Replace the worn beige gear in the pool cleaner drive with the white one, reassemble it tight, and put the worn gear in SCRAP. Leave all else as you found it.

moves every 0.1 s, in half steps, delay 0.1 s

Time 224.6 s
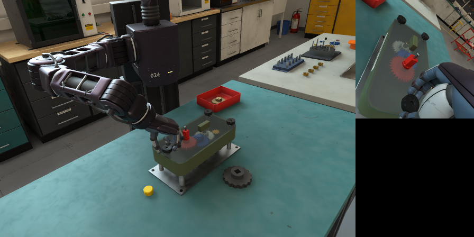C531 R484601387500600500593500537023t513521605i520557605m505557606r492534555l482533550e409553412

Rt500501500i500499500m500499500
Rt500509498i499496499m500496498r500500499l500500499
R501500502500524500500t501517494i499493497m500492496r500500497l500500498
R501500502498566501500t502522492i499490496m499490495l501500498e464474518
R501498502498596501500t502520493l501501498
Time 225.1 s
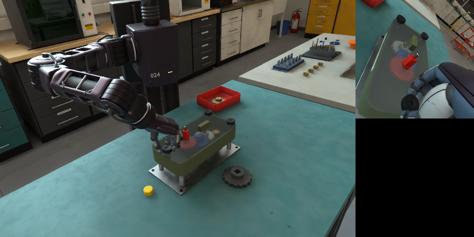C531 R484601387500600500596500527020t513523604i520555605m506555605r492534553l482533549e405552413

R501498502500600500500t502520493i498490497m499489496r500500498l501501498e466444525
R503498501499594498500r500500498
R502498499499590498500r500500498l500500498e501436516
R500498500499590498500
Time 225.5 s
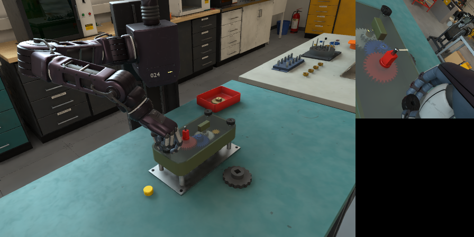C531 R484601387499600500593501463018t511524604i520554605m505556605r492534551l483534546e402540417

R500498500500590500500t505520494r500500498l500500498
R501498497500600500500e544478489
R499498498500614500500t508519494m499487495r500501498l500501498
R499498498500624500500t510520494i498492498r500501498e589472481
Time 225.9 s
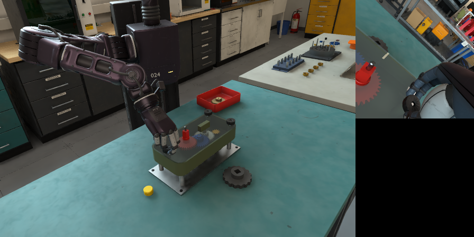C531 R485601387500600501543500410018t508524604i520553604m506557606r492534549l482534544e410535416

R497498499498620501500e610452490
R494498499498584501500t512520493m499486494r500501499l500501499e588454501
hold
Rt516520493
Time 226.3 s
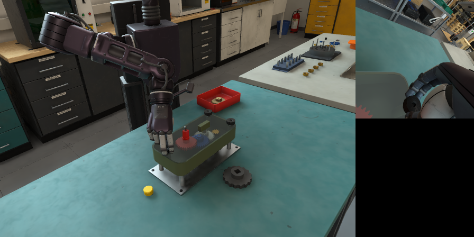C531 R485601387501600500489500401016t505525604i521551605m505557606r492535547l482535543e425528415

hold
R494498502499504503500t517521493m499485494
hold
hold
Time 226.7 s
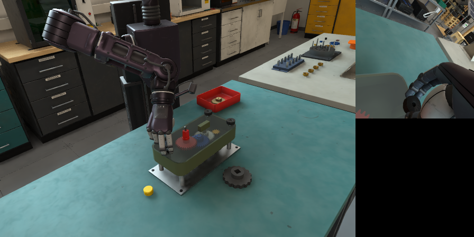C531 R485601387500600499488499401017t506524604i521551605m506557606r492536547l482535543e426528415

R494496502501504502500t510512497i498497499m499492497
R493494500t501501500i500499500m500499500e505488507
R493492500t500498500i500502500m500502500e508482509
R494488502t500496500i500504500m500504500e507480510
